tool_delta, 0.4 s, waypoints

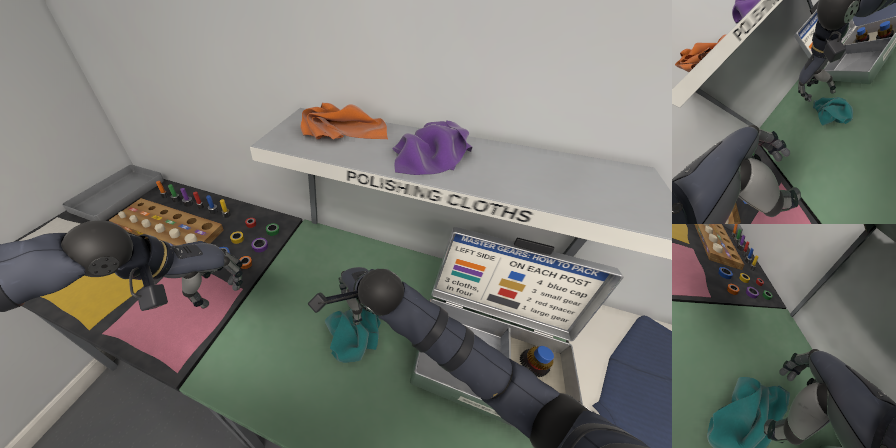R 36 596 369, 1 100 0, -21 0 98, 65, tips 15 7 124, 24 86 125, 6 86 125, -10 40 66, -21 39 59. L -223 478 322, 1 100 0, -70 1 -71, 46, tips 15 -16 124, 23 -77 126, 6 -78 125, -10 -40 66, -22 -40 59. Head 0 43. Camera 720, 0 68 73, 100 0 0

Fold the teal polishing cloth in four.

R519508545499501500501t500500500i500500500m500500500r500500500l500500500 L500500500500500500499t500500500i500500500m500500500r500500500l500500499
